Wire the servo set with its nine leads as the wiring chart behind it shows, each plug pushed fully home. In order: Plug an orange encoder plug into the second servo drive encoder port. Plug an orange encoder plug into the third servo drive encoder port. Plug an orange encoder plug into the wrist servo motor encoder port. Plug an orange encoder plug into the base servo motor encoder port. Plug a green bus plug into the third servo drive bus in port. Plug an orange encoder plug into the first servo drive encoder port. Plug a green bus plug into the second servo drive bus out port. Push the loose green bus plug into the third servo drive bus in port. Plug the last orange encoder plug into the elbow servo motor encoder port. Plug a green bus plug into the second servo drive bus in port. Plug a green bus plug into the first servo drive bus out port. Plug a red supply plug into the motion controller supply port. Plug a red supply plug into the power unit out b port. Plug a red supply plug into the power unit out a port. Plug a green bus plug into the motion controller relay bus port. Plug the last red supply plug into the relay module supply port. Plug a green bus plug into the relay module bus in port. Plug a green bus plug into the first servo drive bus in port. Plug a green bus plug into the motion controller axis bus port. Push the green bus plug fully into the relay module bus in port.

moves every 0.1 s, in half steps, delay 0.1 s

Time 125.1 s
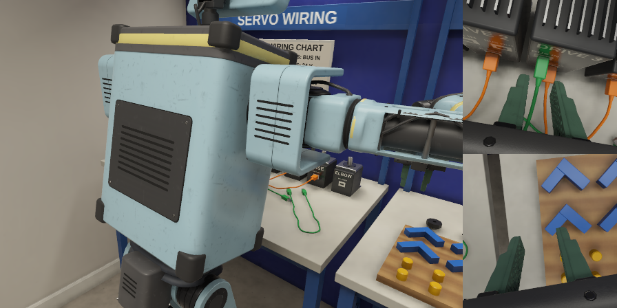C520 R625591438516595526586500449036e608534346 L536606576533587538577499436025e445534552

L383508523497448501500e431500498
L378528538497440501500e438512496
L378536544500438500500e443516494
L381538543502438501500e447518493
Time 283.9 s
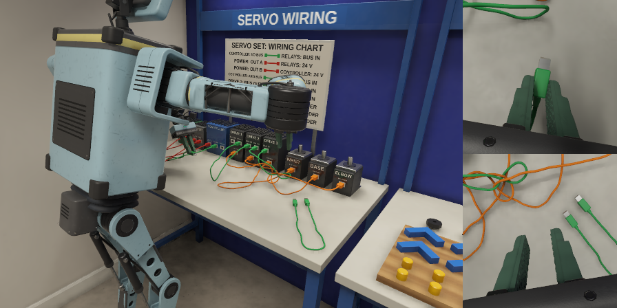C520 R551591514516595527586500448025e534536422 L459616574541582460430500428015e369605588

L436438586493444489500e417494498
L436444593494442487500e420494488
L438462598494440487500e419496478
L440482605496438486500e423498464
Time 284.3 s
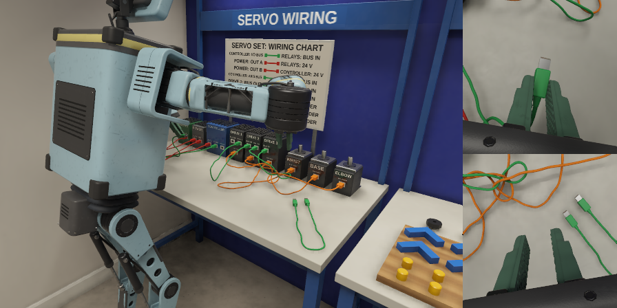C520 R551591514516595527586500448025e534536422 L444603594561576479468500405015e350603588

L443508610498438487500e433506447
L446528613501436485500e448512434
L448540613502436486500e467518428
L445546615504436487500e488524429
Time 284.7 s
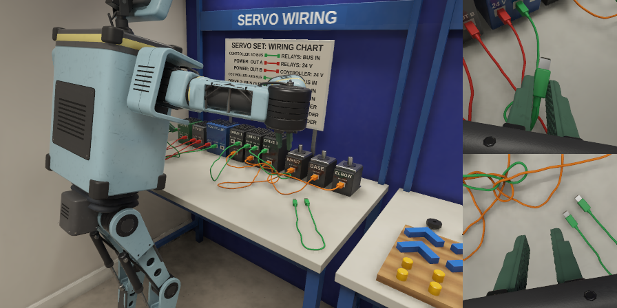C520 R551591514516595527586500448025e534536422 L431606618572568510515499401015e335604577

L445546617506434487500
L445548615506436487500
L451550610508440488500
L460554603509446490500
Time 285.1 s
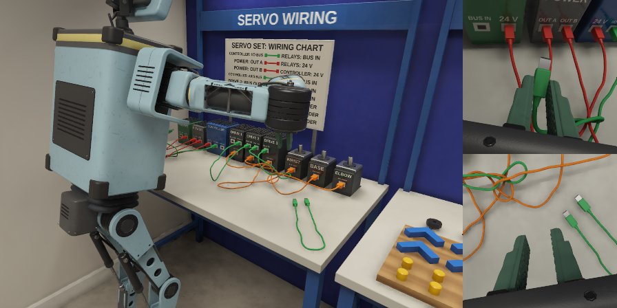C520 R551591514516595527586500448025e534536422 L419616643565560546558498419015e335609564

L485556585506462494500
L510556564503480499500
L525552546502492501500
L527544532
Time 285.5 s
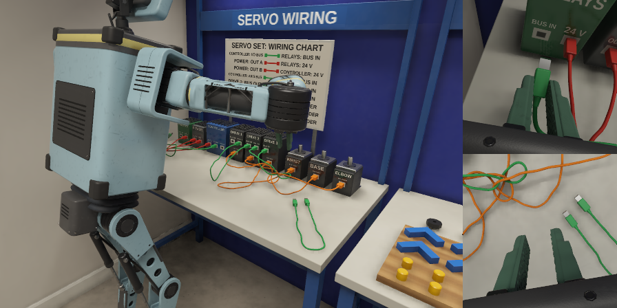C520 R551591514516595527586500448025e534536422 L416628661554556562576498435015e346613561

L520526517
hold
hold
hold
hold
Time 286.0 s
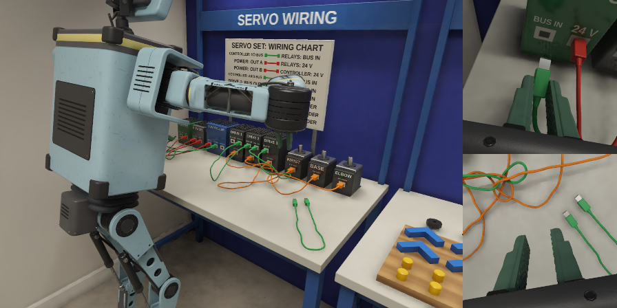C520 R551591514516595527586500448025e534536422 L419632664554556563576498435015e350613564

hold
hold
L503500499
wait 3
L502502513502498501500
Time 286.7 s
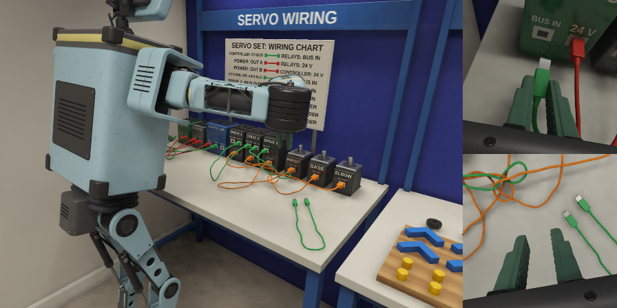C520 R551591514516595527586500448025e534536422 L420632664554556563576498435015e350613564

L506502525501496503500
L511500525
L513500519
L510500516e520500509
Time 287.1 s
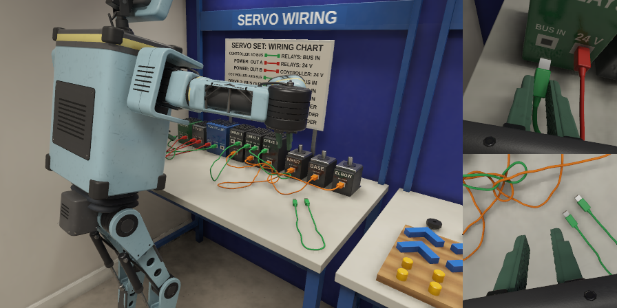C520 R551591514516595527586500448025e534536422 L421632667553556564577499437015e353613567

L508498513e519500506
L510500514e513498511
L514500515e512498514
L513500517e514496515
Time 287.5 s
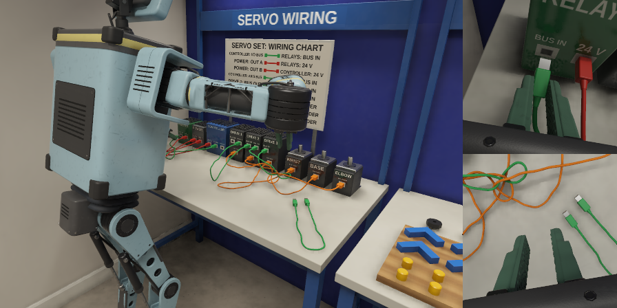C520 R551591514516595527586500448025e534536422 L423632671553556564577499437015e357613569

L513500517500498500500e514496515
L509500511e510496509
hold
L498502499
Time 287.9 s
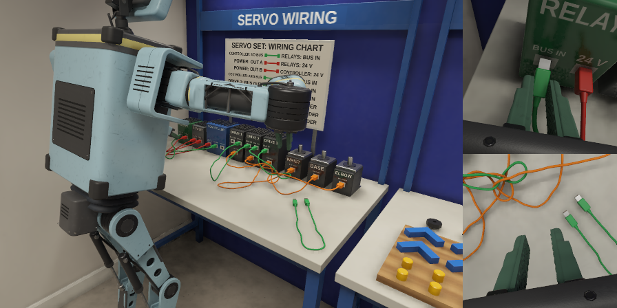C520 R551591514516595527586500448025e534536422 L425632673552556564578499437015e359612572

L494502494
L494500494
hold
hold
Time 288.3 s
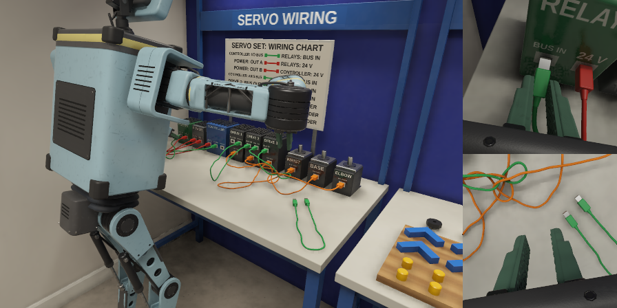C520 R551591514516595527586500448025e534536422 L425633672552556564578499437015e358612571

hold
hold
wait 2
L498500499
hold
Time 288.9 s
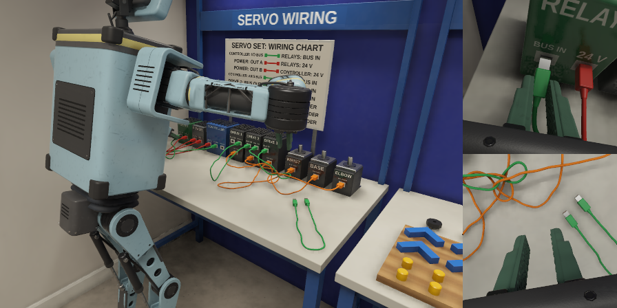C520 R551591514516595527586500448025e534536422 L424632672552556564578499437015e358612571

hold
hold
L490500491
L483500480
L482500477
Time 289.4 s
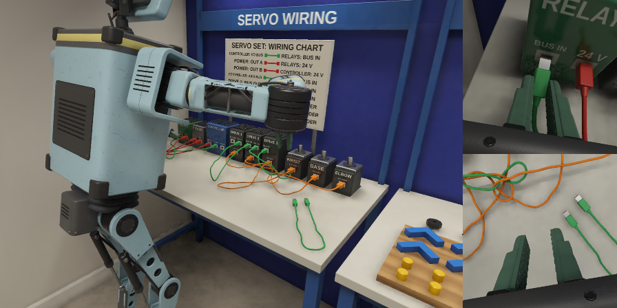C520 R551591514516595527586500448025e534536422 L423632671552556564578499437015e357613570

L487500481
hold
L499502497
hold
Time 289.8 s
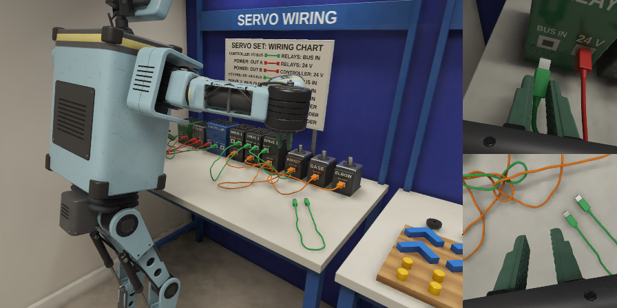C520 R551591514516595527586500448025e534536422 L421632667552556564578499437015e354613566

hold
L507496504475504519500e488476568
L512492508449506540500e484442640
L506490515451504541500e496432640
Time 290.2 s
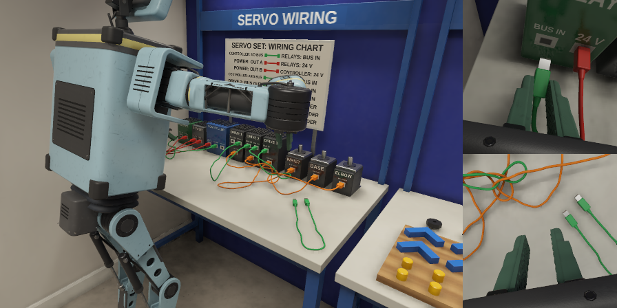C520 R551591514516595527586500448025e534536422 L422632668548568555577498436015e353612571

L503498516472502522500e510458579
L510498516e517482533
L512498514
L511496516
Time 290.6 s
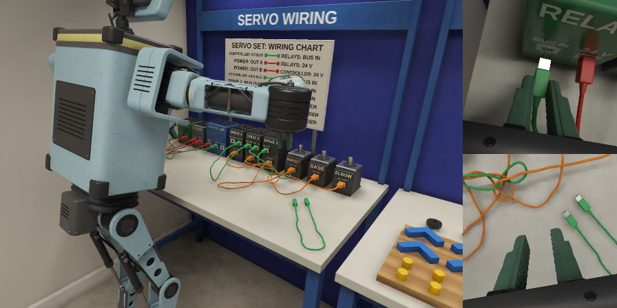C520 R551591514516595527586500448025e534536422 L424631671538583541576497435015e354602591

L511502516
L513500517502500501500
L513500519
L513500519
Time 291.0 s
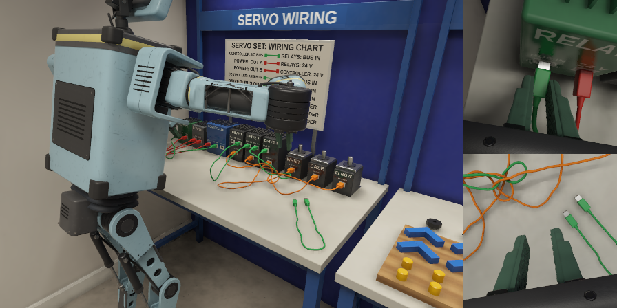C520 R551591514516595527586500448025e534536422 L426631674537583541576498435015e357601593

L510500516
L507500511
L499500502
L494500498
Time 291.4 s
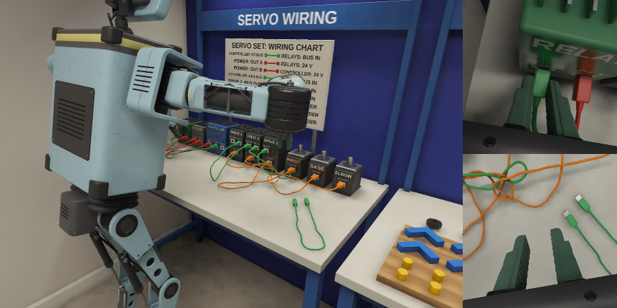C520 R551591514516595527586500448025e534536422 L427631674537584540576498435015e358600594

L495500496
hold
hold
L497500497500500500514
L497500497500500500510
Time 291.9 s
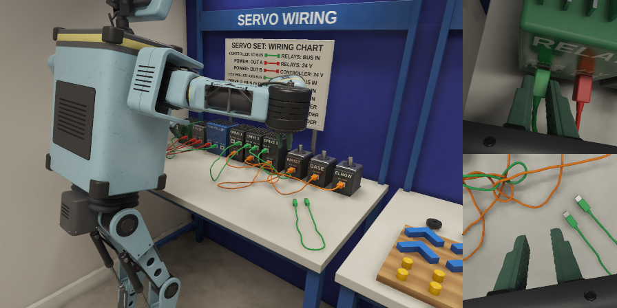C520 R551591514516595527586500448025e534536422 L427631674538583541576498435015e358601593

hold
hold
R506510496503494499509 L497488497
R513530485505480497500 L491466489
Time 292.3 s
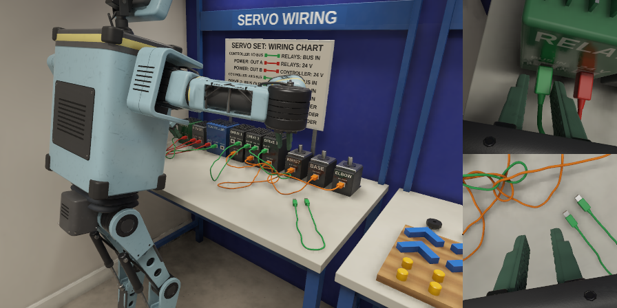C520 R551591514516595527586500448025e534536422 L426631674538583541576498435025e357601593

R521552473508466496500 L479442474
R529570463514454496500 L467426453
R532578460516450495500 L469426439497500501500
R531572462515454494500 L488440429494502504500
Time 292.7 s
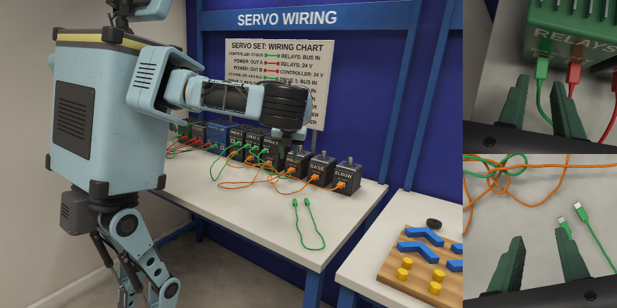C520 R555602509510593536596501470034e530535416 L422619668538583542576498435025e351600592

R530566466513458498500 L505452426491504508500
R526572471511460499500 L517458415491506510500
R520582477511464499500 L531456401490508511500
R513582487507476498500 L541456389488508511500e533492521
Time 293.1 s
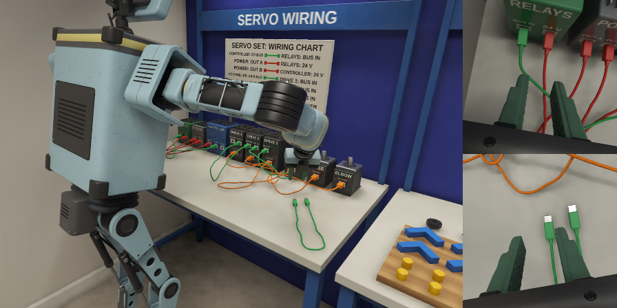C520 R562618502497588547600501503034e530535414 L422607652535586537574499433025e350600592

R506568500503490499500 L541456387487508513500e524470544
R500544506 L539456389487508513500e520452561
R499518504 L538456390487508513500e526434574
L532464401487508513500e526424574
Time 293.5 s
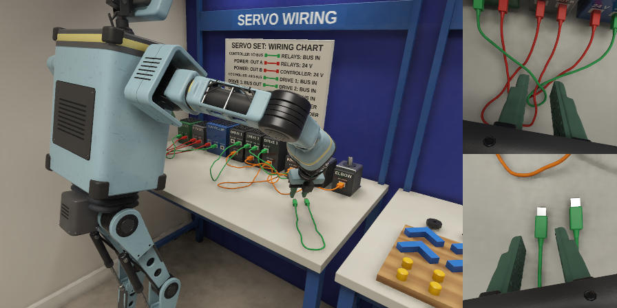C520 R563632501492587549599501514034e533541420 L431597628529591528570500429025e355595600

R500498500501500498500 L523472423491506510500e524428561
L514482452494504506500e517452539
L506494481e510480516
Le503494505
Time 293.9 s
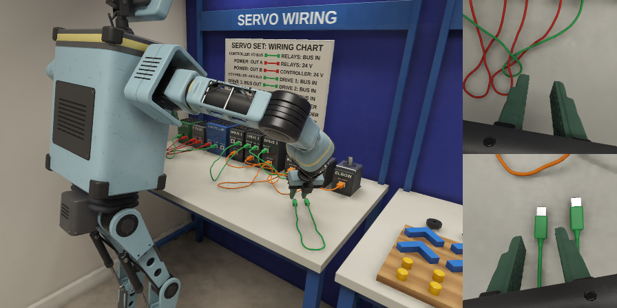C520 R563633501492587549599500514034e533541420 L436591611523595522567501426025e360581613

R500500500 L503500499498500499500
hold
hold
hold
R500518513499498502500
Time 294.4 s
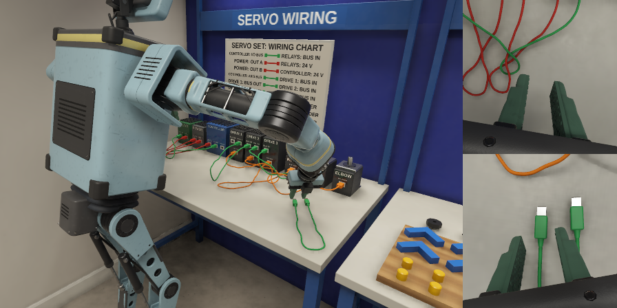C520 R563633501493587550599500514034e533541420 L437591610523595521567500426025e360581613

R499536523499496502500
R499540521 L500502500
R500534513
R498522506
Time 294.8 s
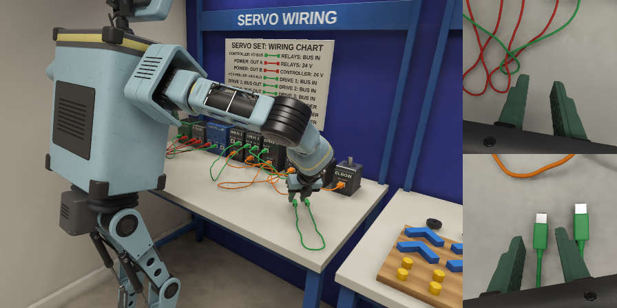C520 R563639504491587549599501516034e535546424 L437591610523595521567500426025e360581613

R499510502
hold
hold
R501500498498500499466
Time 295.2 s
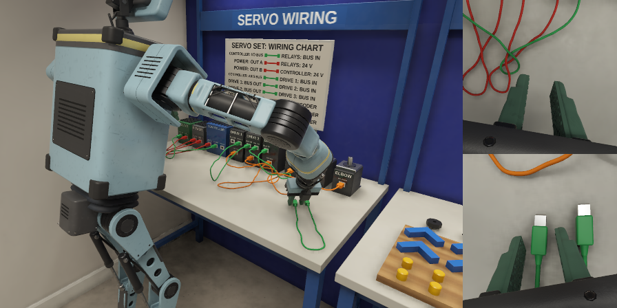C520 R563642505491587549599501516034e535547425 L436591610523595521567500426025e360581613

hold
R500500500
hold
R500498500
